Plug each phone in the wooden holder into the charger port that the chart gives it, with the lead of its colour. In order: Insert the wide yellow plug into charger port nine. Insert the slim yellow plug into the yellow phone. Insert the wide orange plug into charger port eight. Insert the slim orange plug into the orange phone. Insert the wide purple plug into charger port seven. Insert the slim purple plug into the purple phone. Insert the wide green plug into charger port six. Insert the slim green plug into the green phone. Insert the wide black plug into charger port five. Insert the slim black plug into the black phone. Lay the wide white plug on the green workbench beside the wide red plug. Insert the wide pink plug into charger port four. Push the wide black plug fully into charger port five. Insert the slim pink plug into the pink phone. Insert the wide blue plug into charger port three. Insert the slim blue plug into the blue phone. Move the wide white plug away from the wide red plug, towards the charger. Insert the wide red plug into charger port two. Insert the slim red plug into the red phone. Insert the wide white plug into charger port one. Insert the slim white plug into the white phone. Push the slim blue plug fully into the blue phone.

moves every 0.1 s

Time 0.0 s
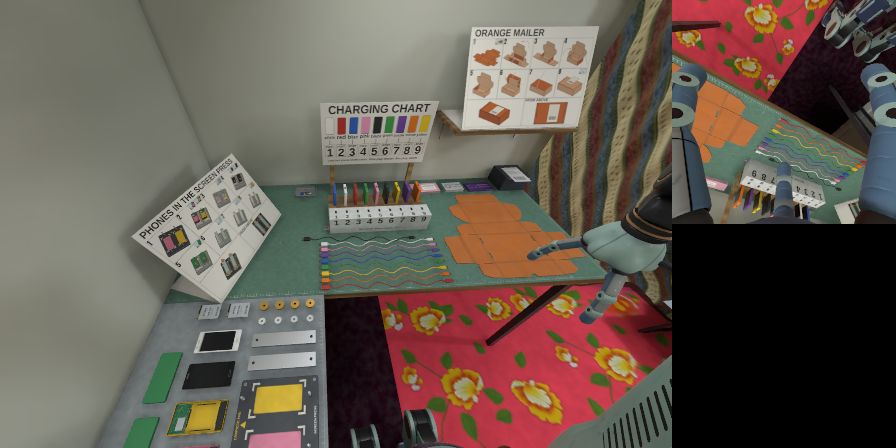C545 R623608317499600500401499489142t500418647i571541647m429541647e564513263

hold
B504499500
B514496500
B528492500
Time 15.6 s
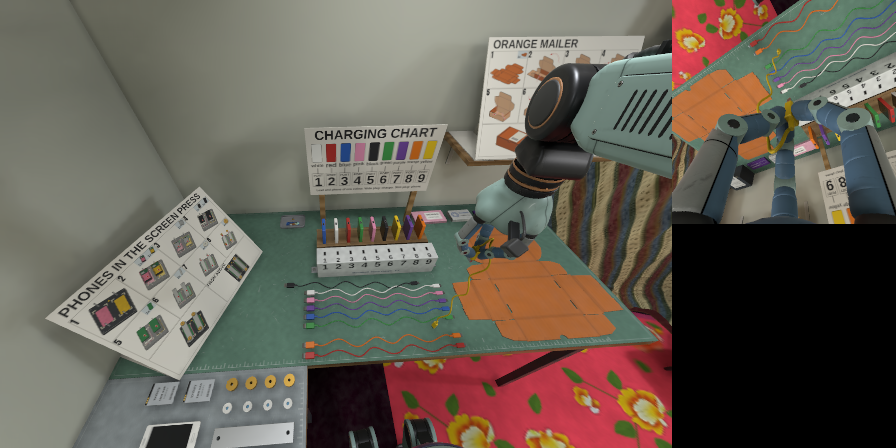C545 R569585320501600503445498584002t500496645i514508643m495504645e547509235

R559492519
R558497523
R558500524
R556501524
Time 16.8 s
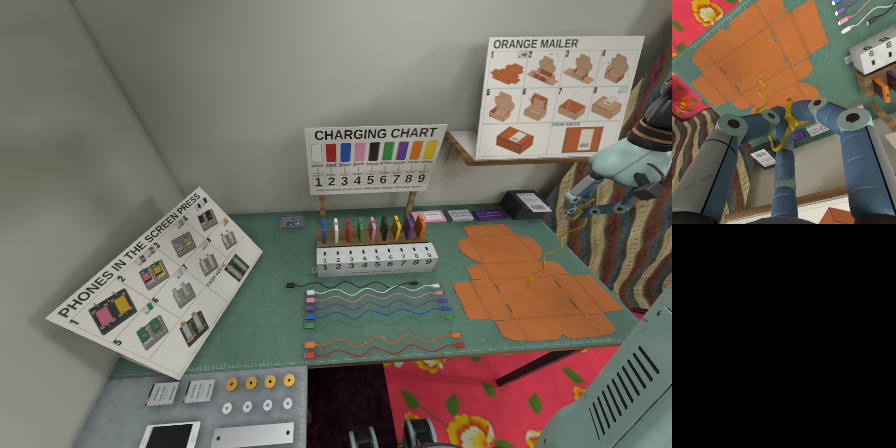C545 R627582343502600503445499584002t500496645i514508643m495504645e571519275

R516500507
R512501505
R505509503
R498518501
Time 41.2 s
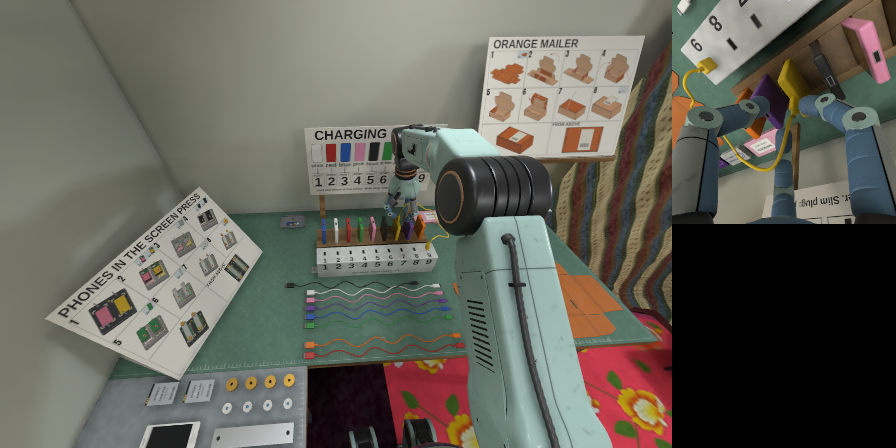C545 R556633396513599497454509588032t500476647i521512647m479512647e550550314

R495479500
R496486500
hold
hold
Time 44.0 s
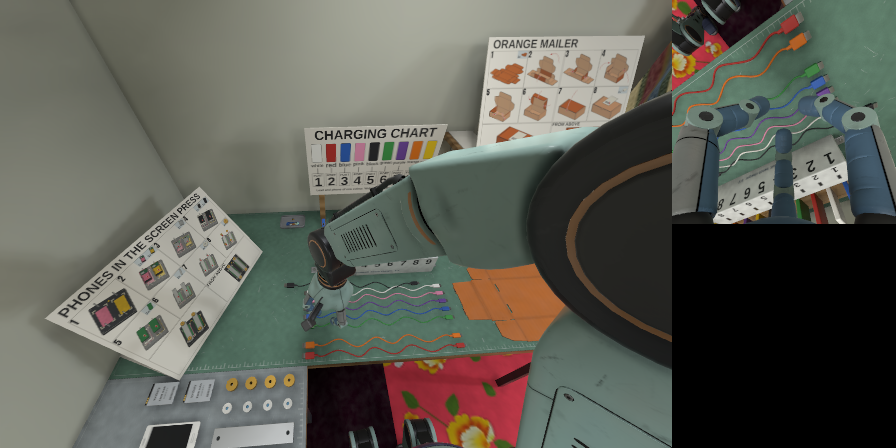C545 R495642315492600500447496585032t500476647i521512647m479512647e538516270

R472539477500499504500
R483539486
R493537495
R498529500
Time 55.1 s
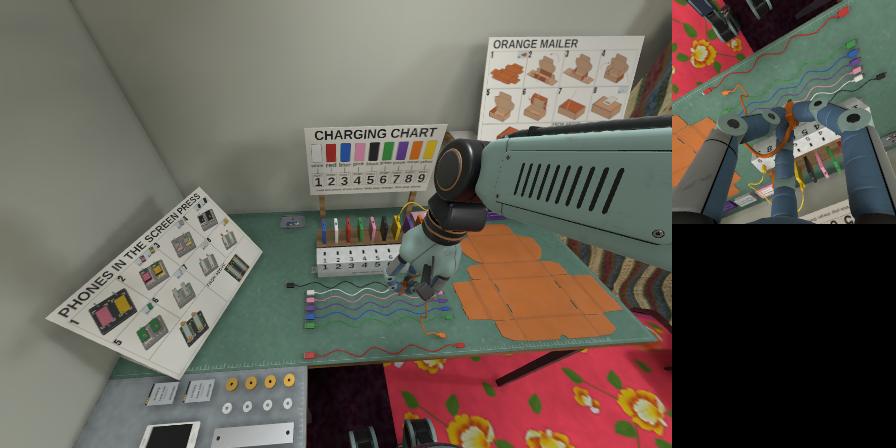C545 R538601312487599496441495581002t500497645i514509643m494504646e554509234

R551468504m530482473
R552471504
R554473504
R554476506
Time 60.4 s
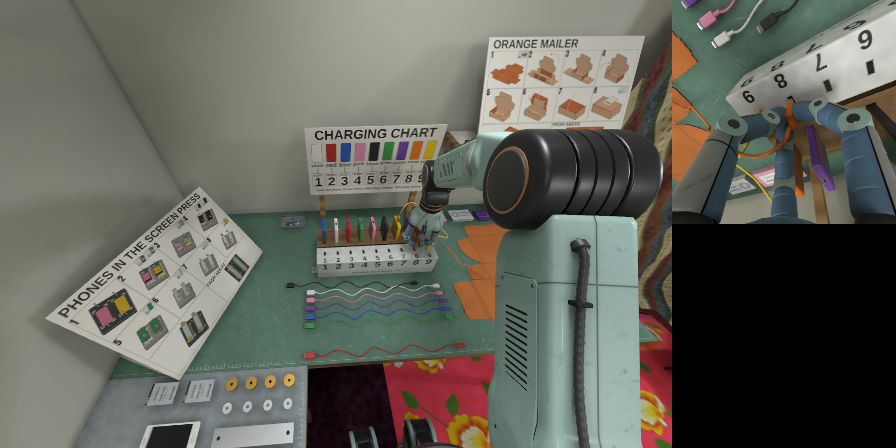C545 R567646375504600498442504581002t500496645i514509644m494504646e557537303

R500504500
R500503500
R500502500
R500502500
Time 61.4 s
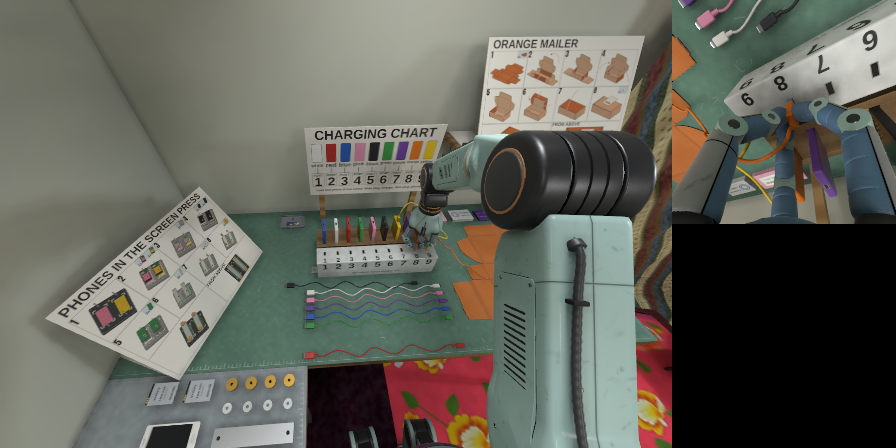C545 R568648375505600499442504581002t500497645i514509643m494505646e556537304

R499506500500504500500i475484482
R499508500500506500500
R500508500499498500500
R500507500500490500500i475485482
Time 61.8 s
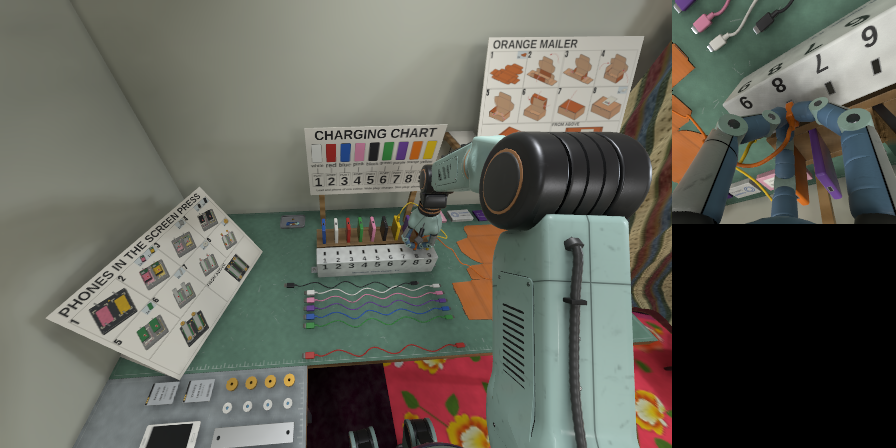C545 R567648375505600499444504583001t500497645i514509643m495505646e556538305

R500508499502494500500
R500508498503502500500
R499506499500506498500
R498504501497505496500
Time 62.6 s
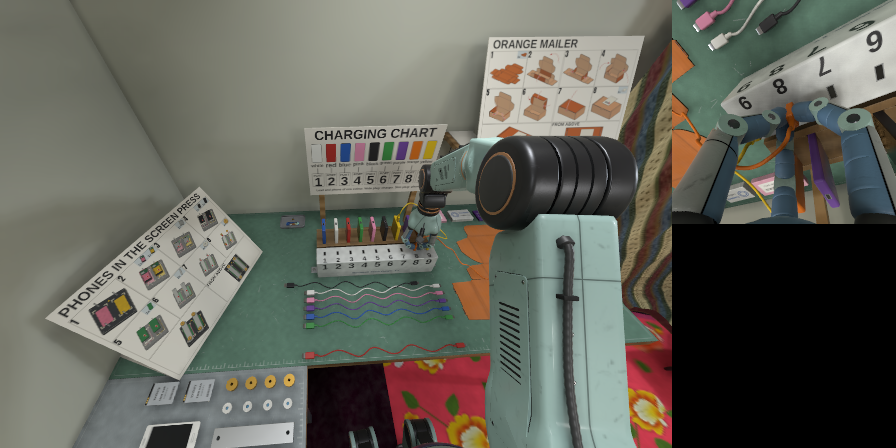C545 R567650375504600496442506581001t500497645i514509643m494505646e557539306

R500505499503499501500
R499504499501502497500
R498504500500502497500
hold
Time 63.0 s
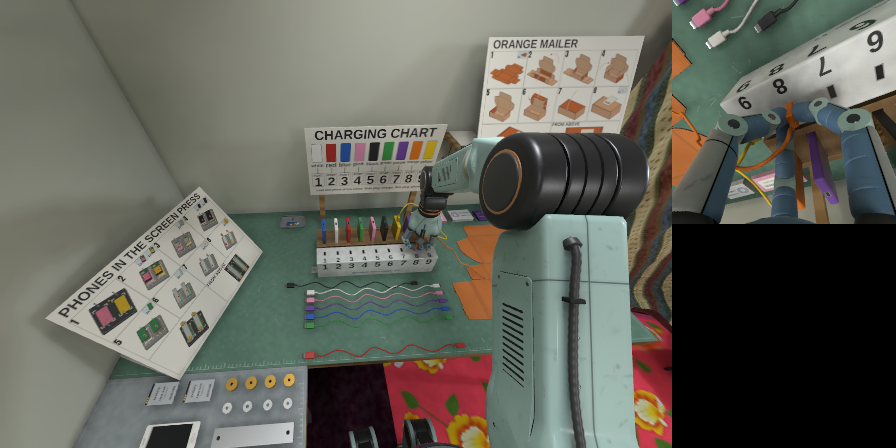C545 R567650375504600499442503581001t500497645i514509643m495505646e557538305

hold
R500503500t500518488i481488488m524485481
R500502499499500500500t500506497i493496497m509494495
R500501499t500499500i501500500m499500500
Rt500497500i502501500m498501500
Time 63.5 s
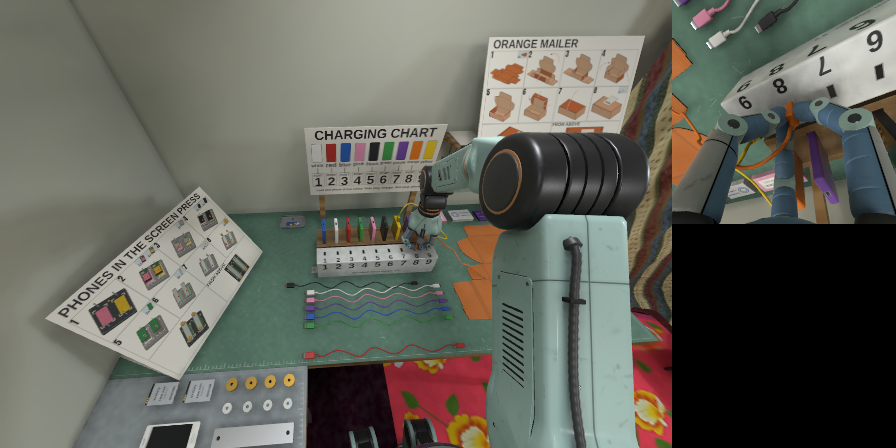C545 R568649375505600499442504581004t500496645i515509644m493505646e557538305

Rt500495499i503502500m496502499
R499501500t500481501i513507502m488507500
R499498500t500478500i516508502m488506500
R500495500t500485501i510505502
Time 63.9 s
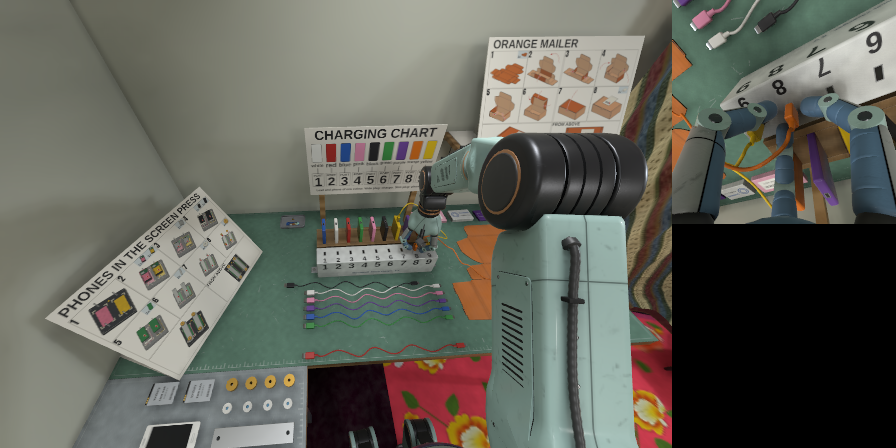C545 R567650375505600498442504581022t500484646i522513645m486509646e556538305

R500490500t500496501i501500502
R500486500i495497501
R497480500i492495501
R495478499
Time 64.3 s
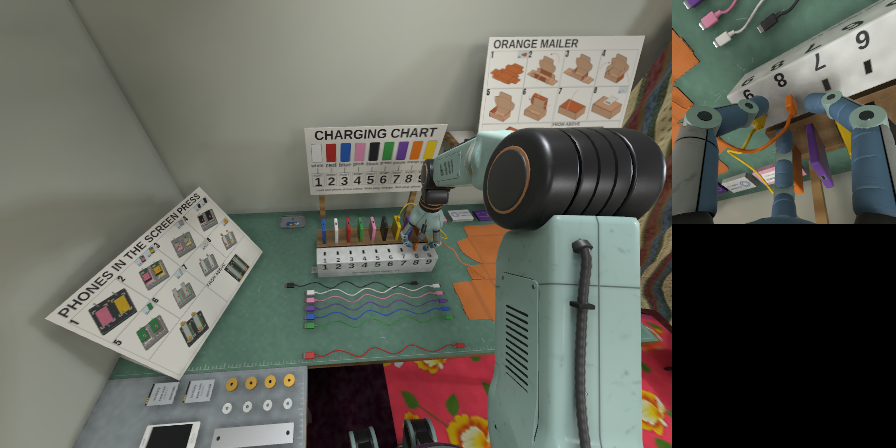C545 R567643375505600499442504581035t500475647i525514647m480512646e556535302

R496486499i496498500
hold
hold
hold
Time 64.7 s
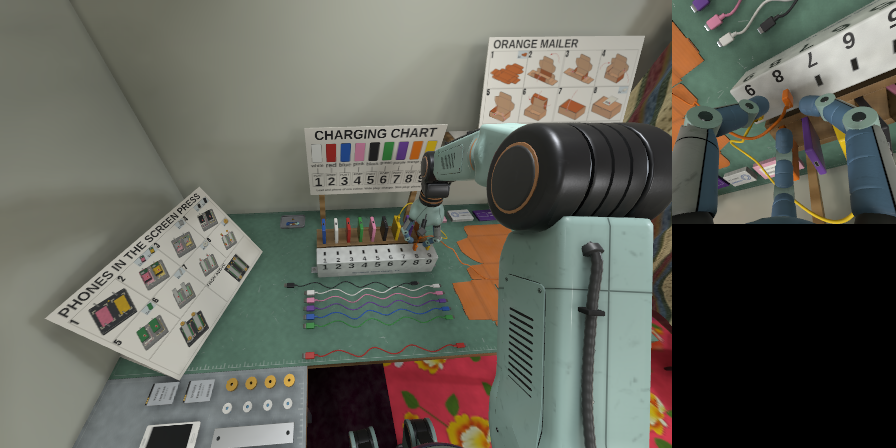C545 R566640375505600499442504581032t500475647i521512647m480512646e556534301

R493488500500501500500
R486474498500506500500
R483464491501524500500
R486461482502542500500
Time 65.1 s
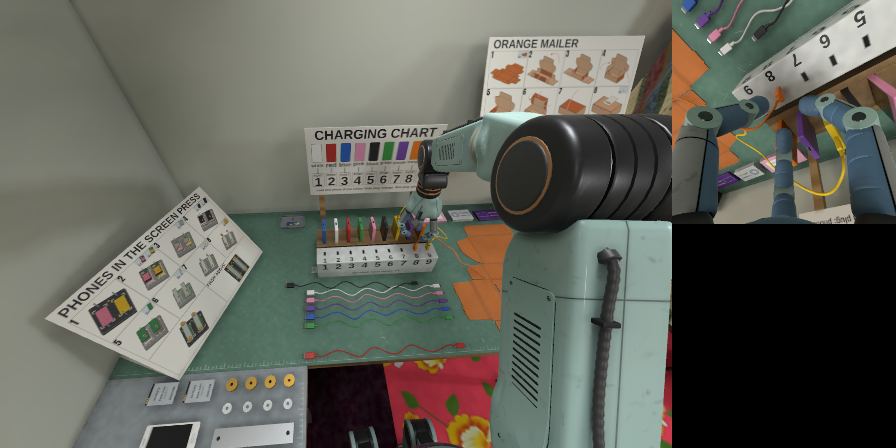C545 R562632374505600498450504586032t500476647i521512647m480512646e554530296

R500472467502550500500
R516488455502552499500
R528498453502552499500
R535503458502552500500
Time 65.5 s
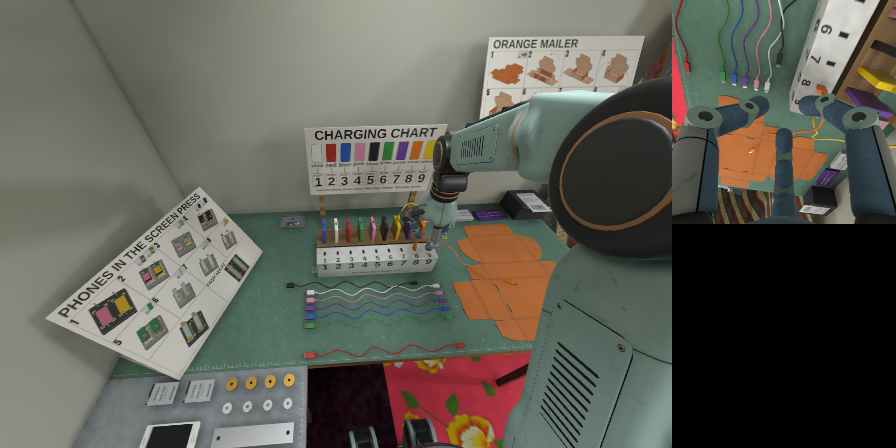C545 R566623356505600499531499595032t500476647i521512647m479512646e554519281

R543509471502553500500
R550514487502552499500
R553517499502551499500
R554518505502551499500
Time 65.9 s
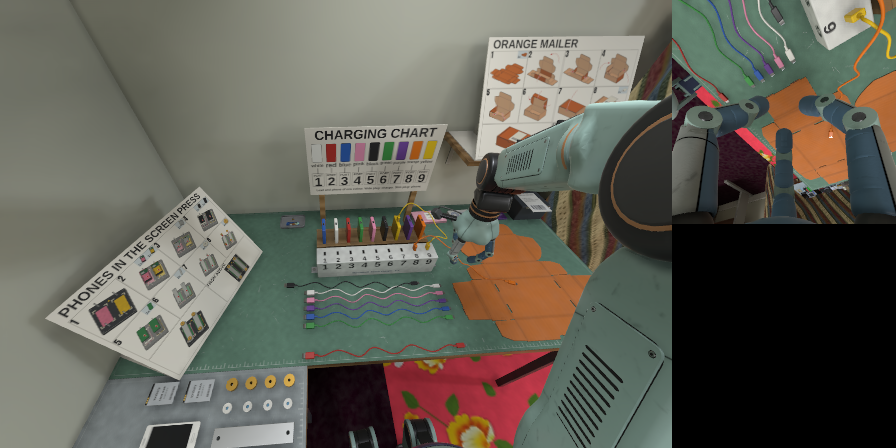C545 R586628349504600499589497545032t500476647i521512647m479512646e560519279

R554519507502552499500
R553518508502551499500
R554518508503552499500
R555519508503552498500
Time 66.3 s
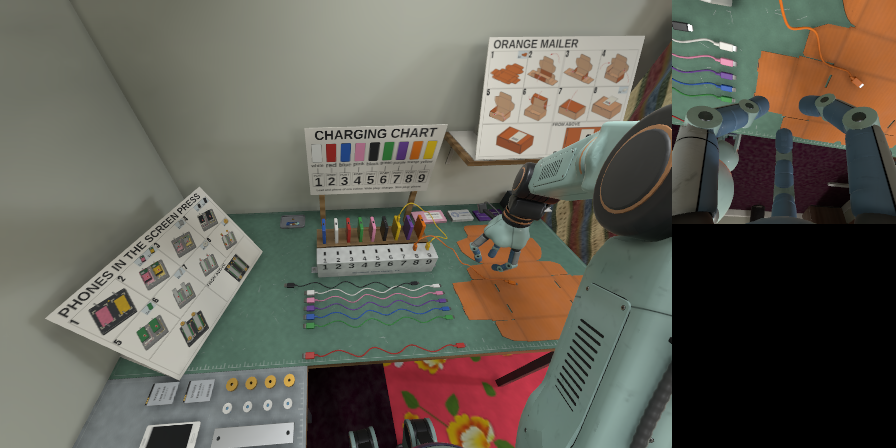C545 R610636351503600498595496468032t500476647i521512647m479512646e571527289

R554519508502551498500
R554520508503552498500
R550525508503551498500
R542531506502546499500
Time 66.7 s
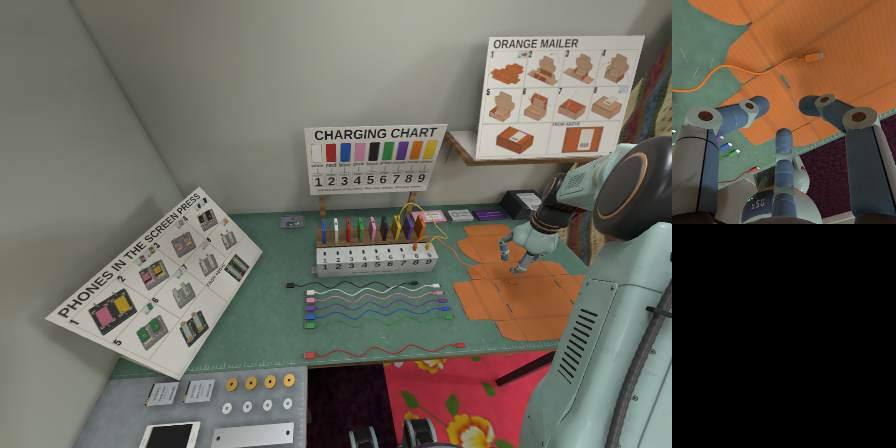C545 R633645354504600498544497410032t500476647i521512647m479512646e585538297

R526536504502528499500
R510537502501509498500
R501529501
R500521501
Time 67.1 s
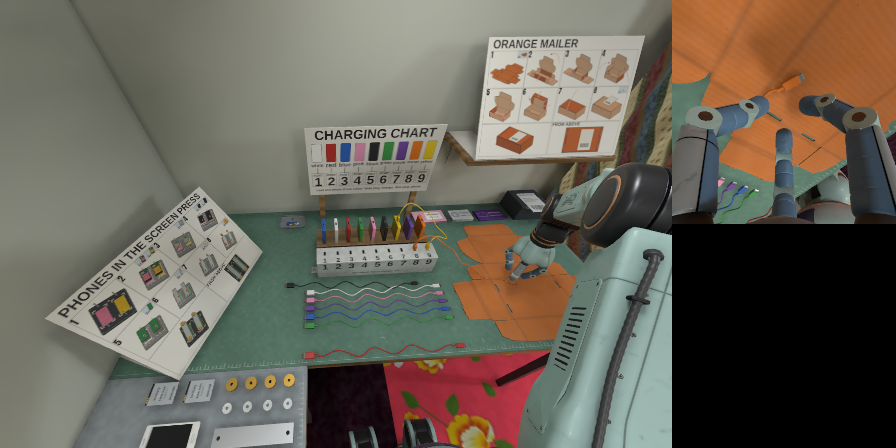C545 R640659355505600498520497402032t500476647i521512647m479512646e591547302

R500512501
hold
hold
hold
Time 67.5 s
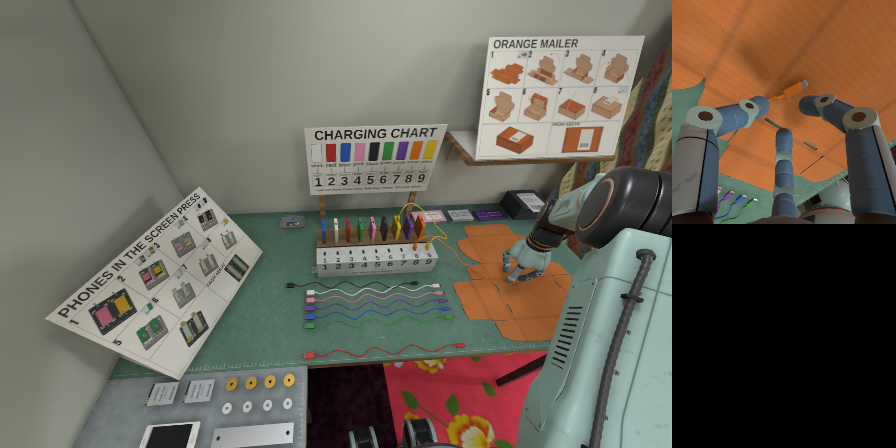C545 R640662355505600498521497402032t500476647i521512647m479512646e592548303

Rt500504501i503502500m503498501
hold
Rt500505501i504502500
Rt500506499i504502500m504498500
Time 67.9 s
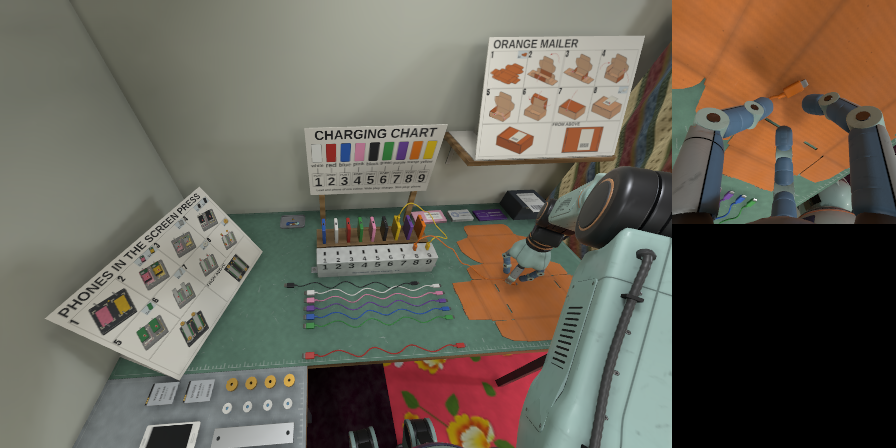C545 R640662355505600498521497402030t500480648i524514647m482510647e592548303

Rt500505499i504502500m504498500
Ri504502500m504498499
hold
hold
hold
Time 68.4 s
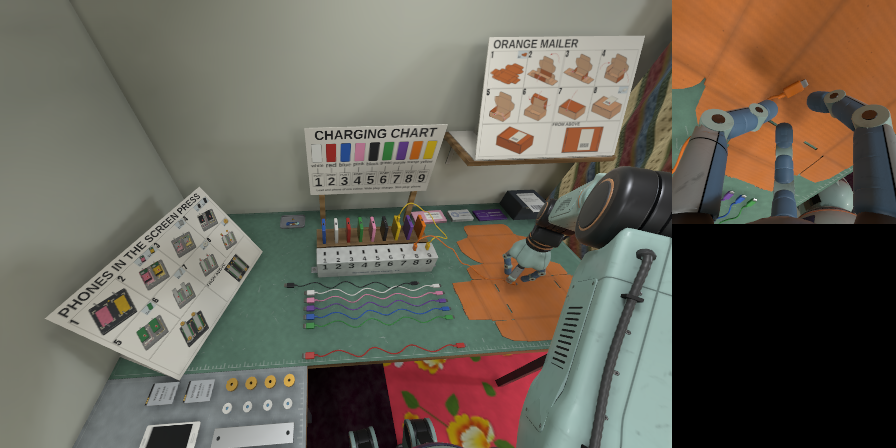C545 R640662355505600498521497402027t500484647i529516647m486508646e592548303

R499506503500501501500
R497511505500502501500
R498514504500502500500
R499513502
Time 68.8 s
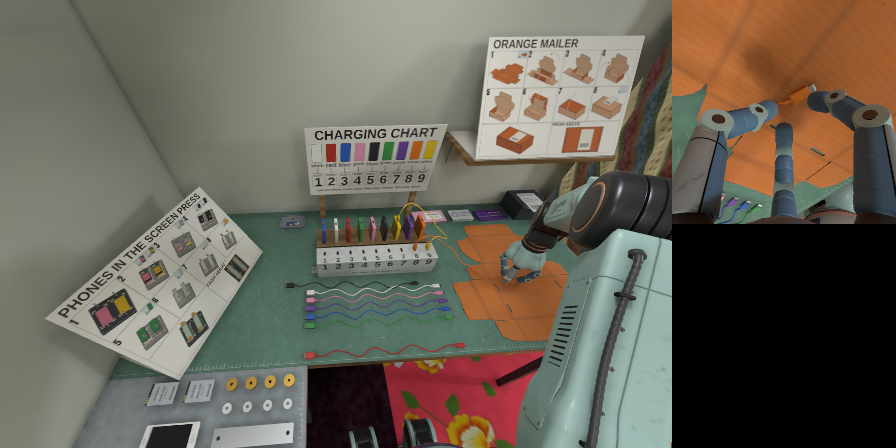C545 R639666357504600498519497402027t500484647i529517647m486508646e593551304

R500511501
R500507500
R501504499i501500500
R502504499
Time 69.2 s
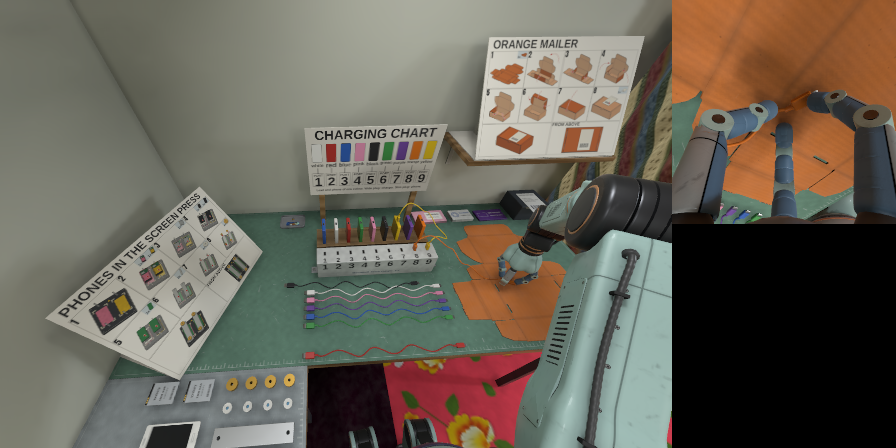C545 R639669357505600498518497402027t500484647i528516646m486508646e593553306

R502504499
R502504499
hold
hold
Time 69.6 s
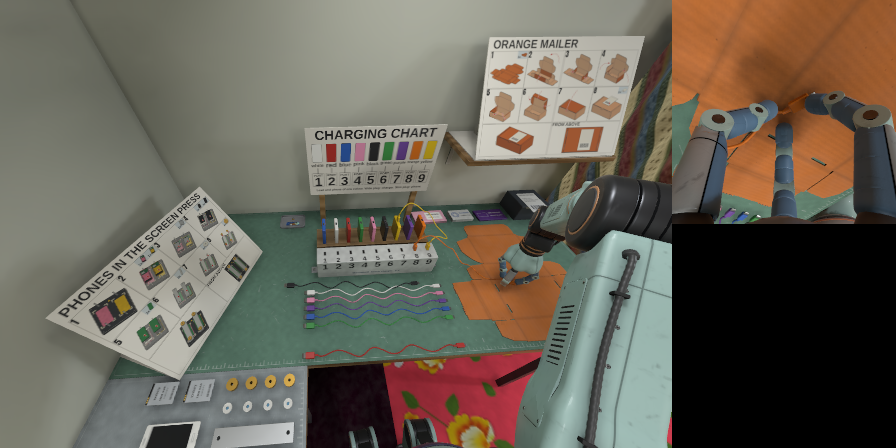C545 R640669357505600498518497402025t500484647i526515645m486508646e594553306

hold
R501498499i502501501
R501494499
R501494500
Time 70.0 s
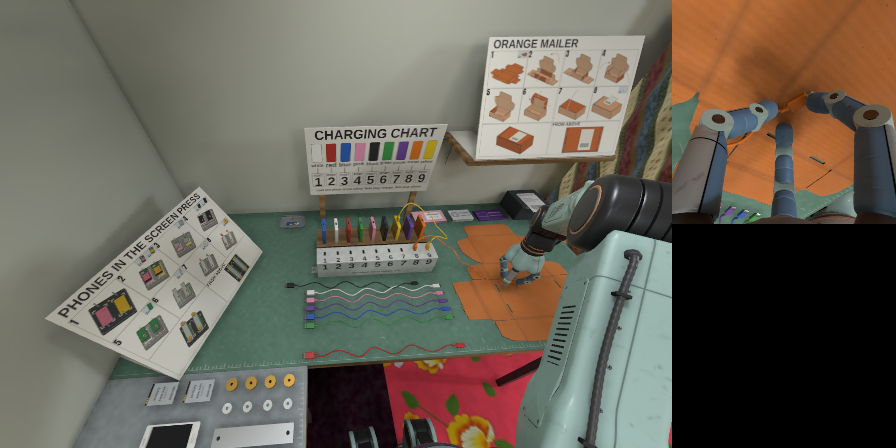C545 R640668357505600498518497402026t500484647i528516646m486508646e593552305

hold
hold
hold
Ri497498501
hold
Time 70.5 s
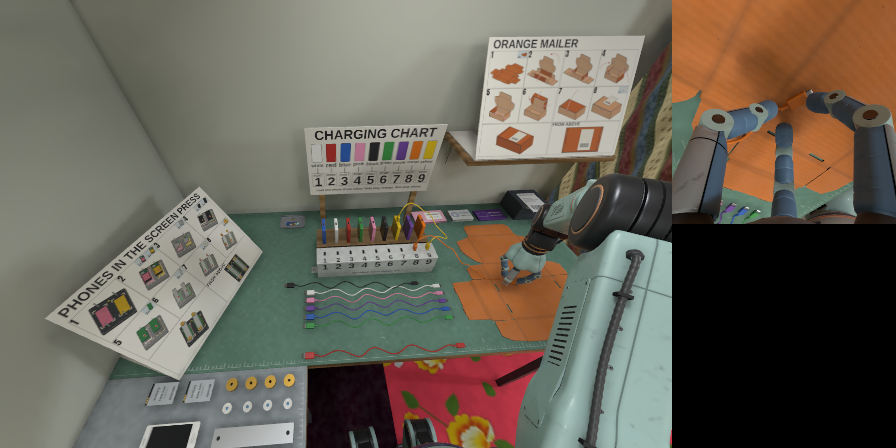C545 R640667357505600498518497402026t500484647i527516646m486508646e593552305

Ri497498501
Ri497498500
hold
Ri498499500
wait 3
Ri504502500
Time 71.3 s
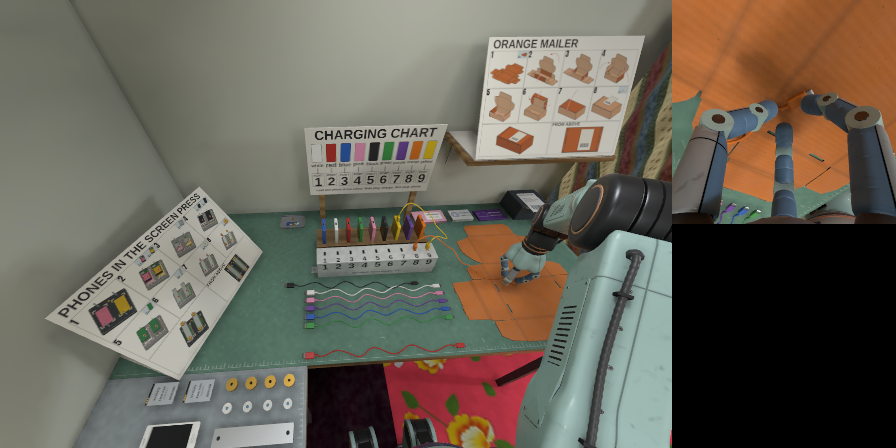C545 R640667357505600498518497402023t500484647i523513647m486508646e593552305

hold
Ri504502500
Ri504503500
Ri503502500
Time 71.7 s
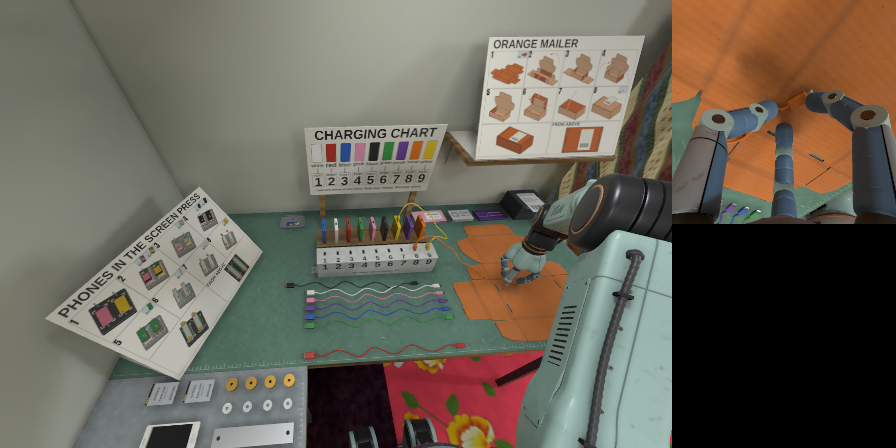C545 R640667357505600498518497402026t500484647i527516647m486508646e593552305

hold
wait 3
R497501501
R496502501
R497504501
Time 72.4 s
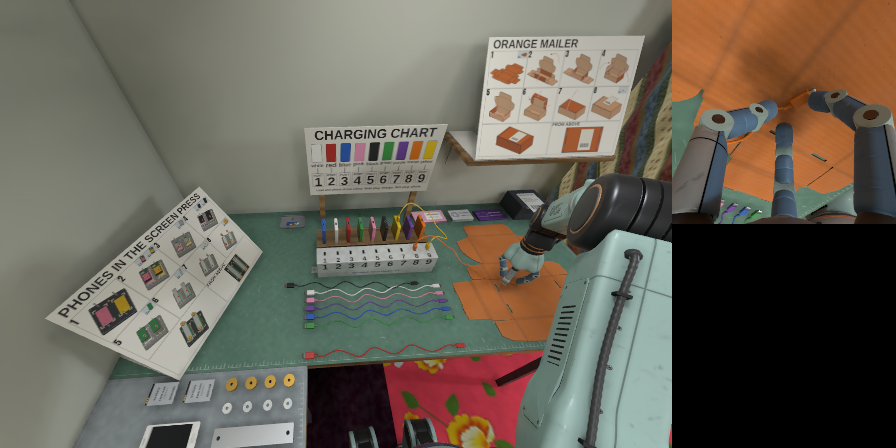C545 R639668357505600498518497402027t500484647i529517647m486508646e593552305

R499506500
R501504500
R502502499
R503502499
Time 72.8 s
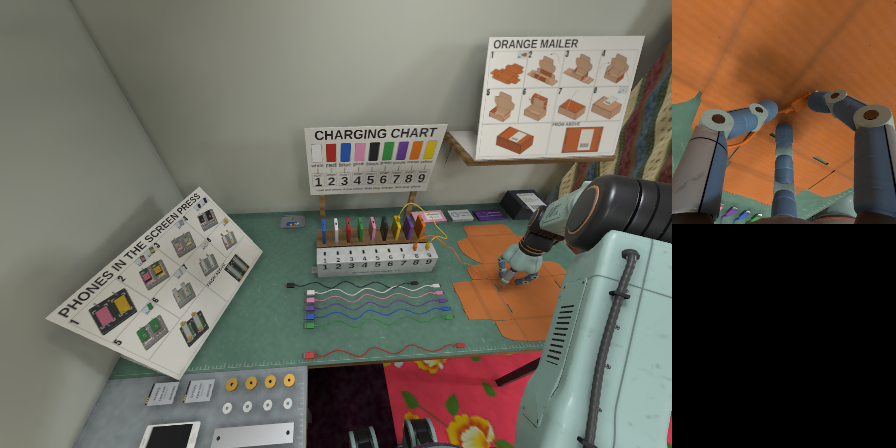C545 R639669357505600498518497402027t500484647i529517646m486508646e593553306

R503502499
hold
hold
hold
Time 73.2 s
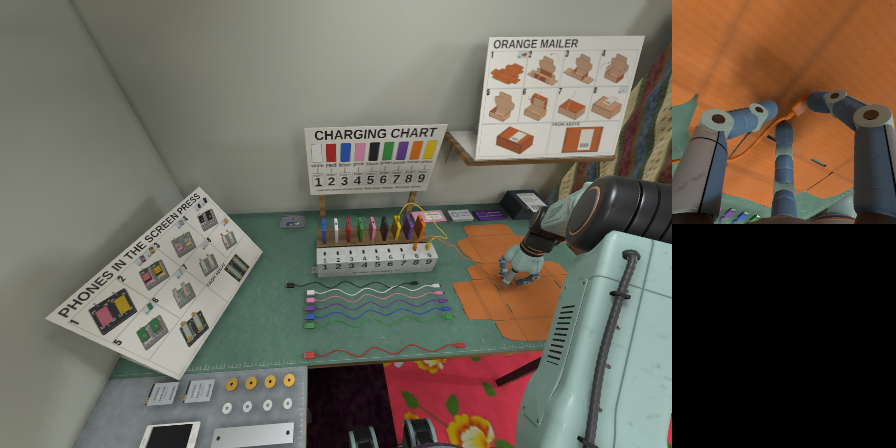C545 R640670357505600498518497402027t500484647i529517646m486508646e594553305

R498498501
R496496501
R497499501
R499503500
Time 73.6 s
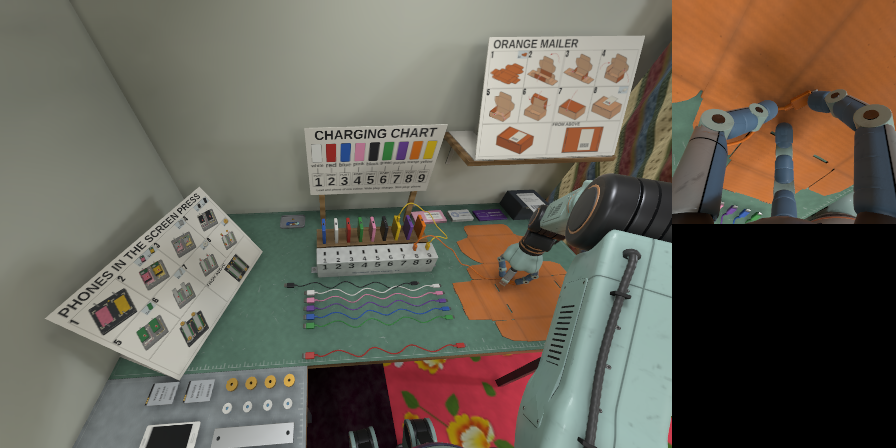C545 R639669357505600498518497402027t500484647i529517647m486508646e593553305

R501504500
R502503499
R503503499
R503503499i501500500
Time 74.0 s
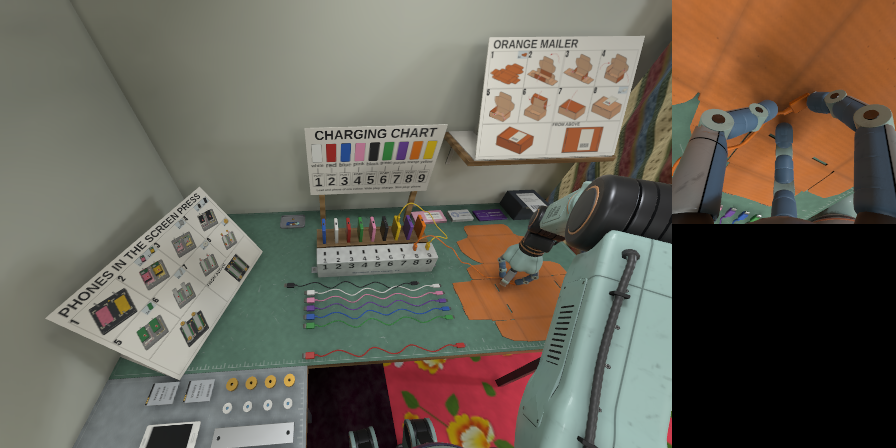C545 R640669357505600498518497402026t500484647i528516646m486508646e594553306

hold
hold
hold
R501502499t500505500i498499501m504498500
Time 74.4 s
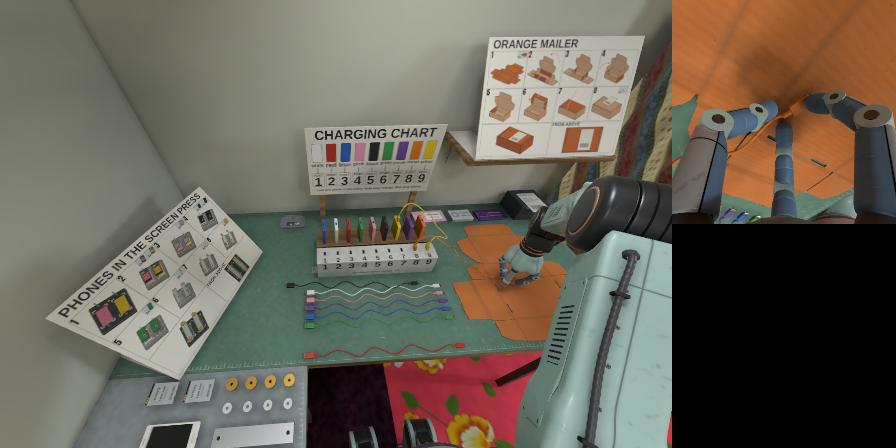C545 R640670357505600498518497402026t500484647i527516645m486508646e594553306

R503502499
R503502499t500505500
R503502499t500506499i498499501m504497500
R503502499t500506499i499499501m504497500
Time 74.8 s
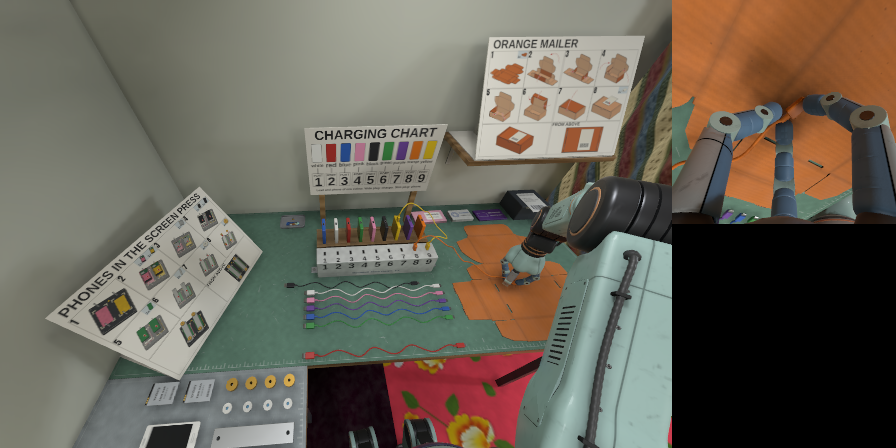C545 R641670356505600498518497402018t500489647i524514645m490506646e594554305

R503501499t500505500i498499501m504497500
Rt500499500i498498501m501500500
R502500499t500499499m500500499
R502498499i497498500
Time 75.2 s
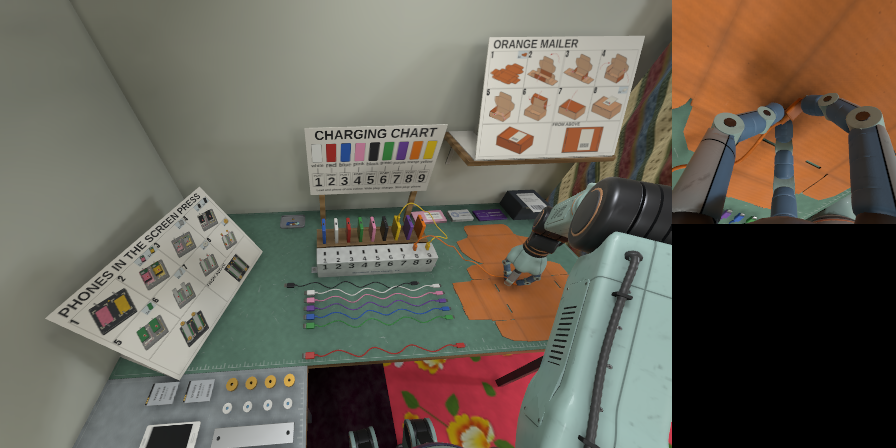C545 R642669356505600498518497402014t500491647i523513646m491505647e595554305

R501496499i496498500
R501493499t500503499i497498499m504498498
R500490500t500507497i493496497m509495495
R500486501t500508496i492495496m510494494
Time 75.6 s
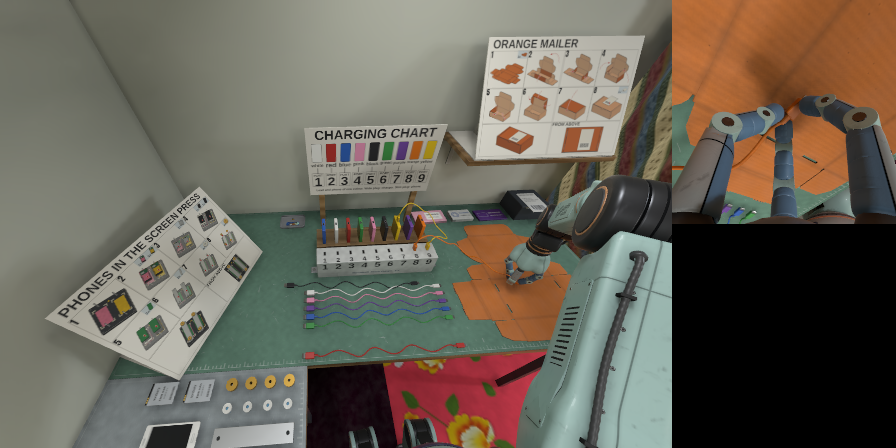C545 R643667356505600498518497402012t500491646i521513647m492505646e594552304

R500485500i491494496m510495495
R500491499m509495495
Rt500505498
Rt500503499i498499499m504497498
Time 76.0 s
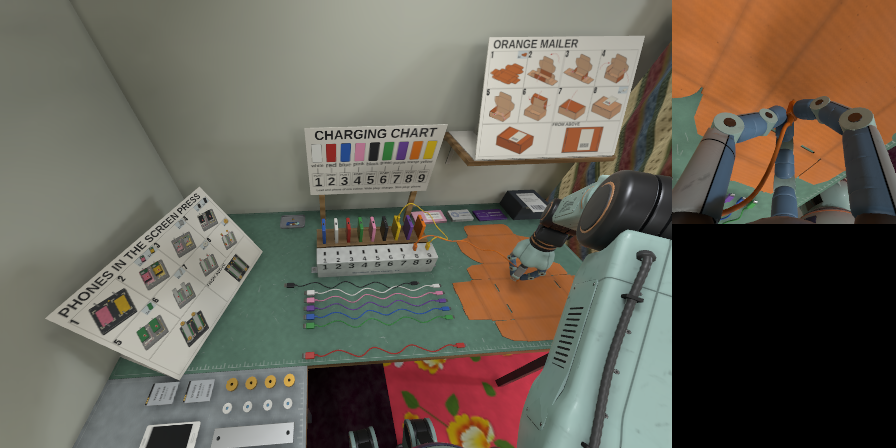C545 R643663356505600498518497402003t500494645i516509644m496503645e594550303

Rt500505498i497498499m506496497
Ri496498498m507495496
Rt500507497
Rm508494495
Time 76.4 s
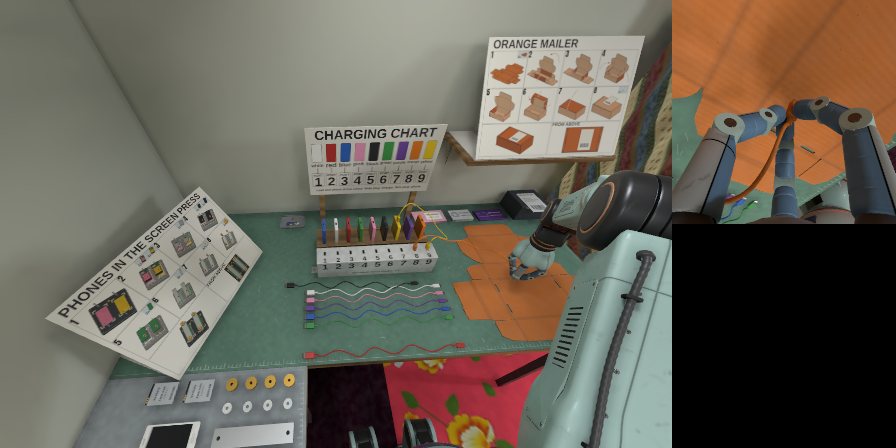C545 R643663356505600498518497402004t500494646i516509644m495504645e594550303

hold
R500499500t500510495i492495496m512492492
R500497500t500513493i488493494m515489489
R499493500500498500500t500513492i487492493m516489488
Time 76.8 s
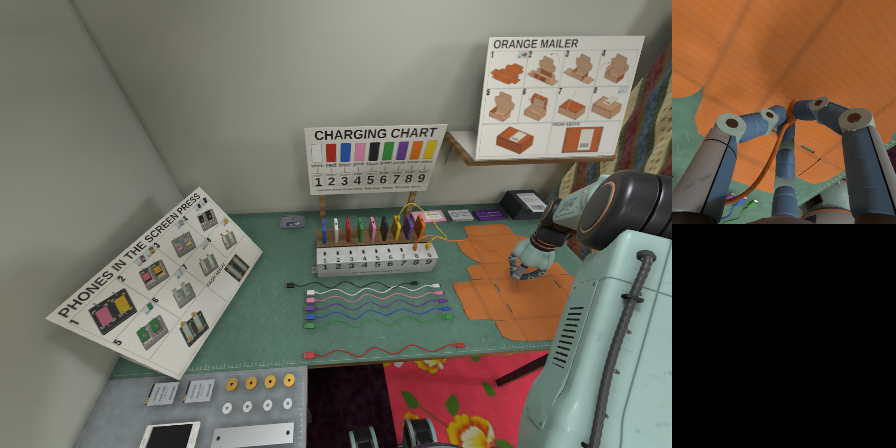C545 R643662356505600498518497402003t500495646i515509644m496505645e593550303

R496486500500491500500t500514492i487492493m517488488
R490479500499480500500t500515491i486492492m518487486
R482475499497466499500i485491492m519487486
R475473499496455498500t500516490i484491490m520486484
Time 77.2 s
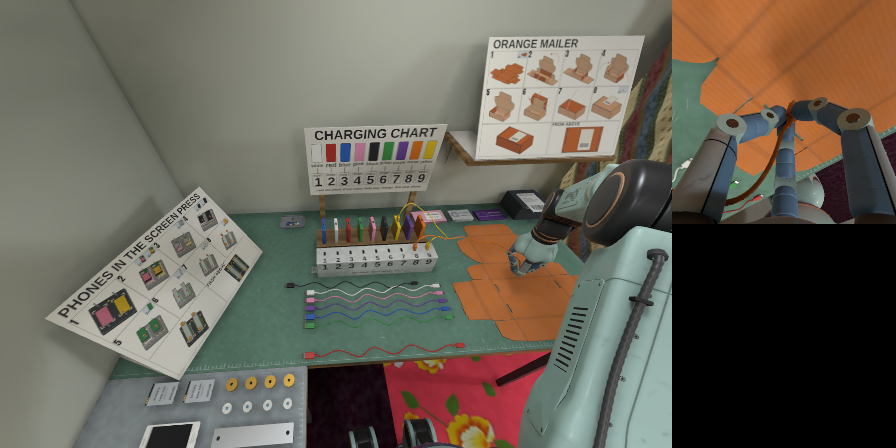C545 R639655356505600498539497408002t500495646i514508644m496505645e589544300

R472472499496451498500t500517490i483490490m521486484
R473472498495451498500t500518489i483490489m521485483
R472471499494450498500t500518488i482489488m522485481
R472472499494450498500t500519487i480489487m523484480
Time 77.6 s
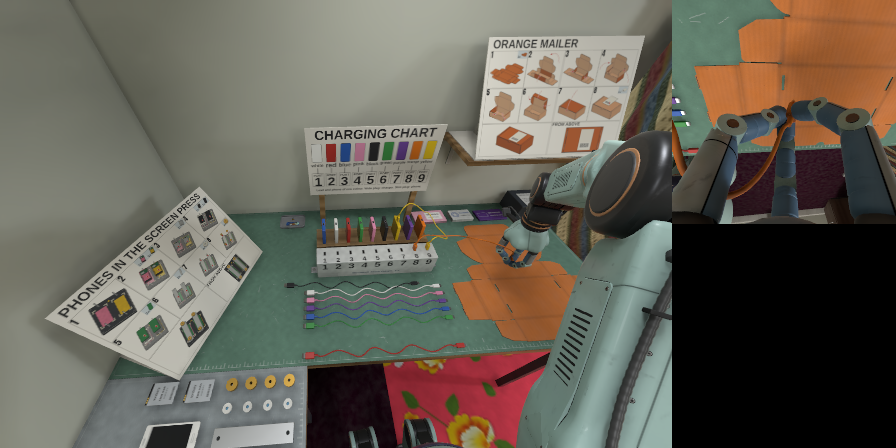C545 R626641355511599498594489469002t500495646i514508644m496505645e578533295

R473473499493451499500t500520487i480488487m524484479
R472473501492451499500t500521486i479488486m525483478
R471476507492452499500i478487485m526482477
R469479513491450499500t500522485i477487484m526482476
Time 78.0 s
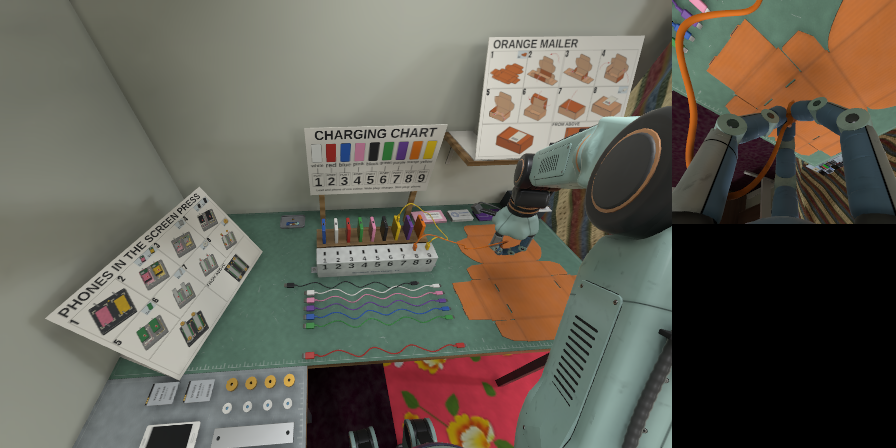C545 R614630356515599497590487543001t500495645i514508644m497505645e570527290

R471485519491451499500i476487483m527482475
R472490525491451499500t500523484i476486483m528481474
R474495528490452499500t500524483i475486482m529481473
R475496531489451499500i474486481m529481472
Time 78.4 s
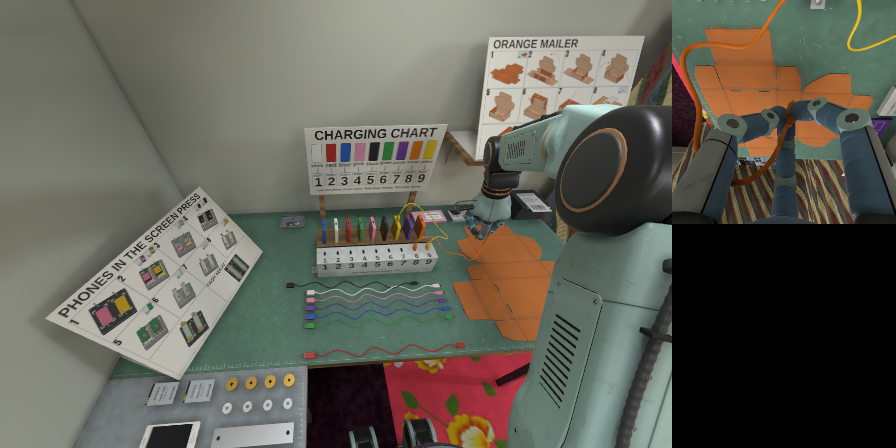C545 R602625366520598496536496593001t500496645i514508644m497505645e565528293

R475497531489451499500
R475498531489452499500
R474498532490455499500
R473497534492464499500
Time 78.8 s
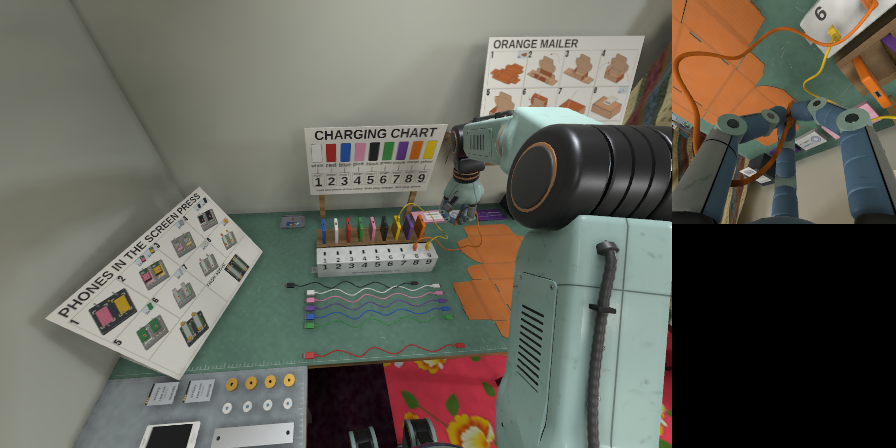C545 R591623380524597496466513593001t500496645i514508644m497505645e561535302

R468496539495481500500
R468500540
R476512531
R485520519501500500500
